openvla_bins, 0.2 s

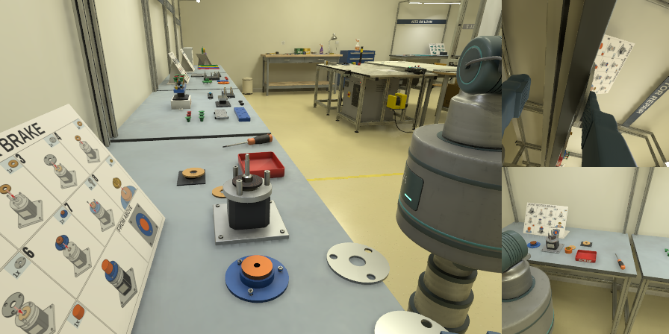R 261 235 397, -98 -8 19, 0 -92 -39, 74. Base. Camera 376, 0 -92 -38

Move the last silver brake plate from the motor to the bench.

143 121 122 128 128 128 210 128 128 128
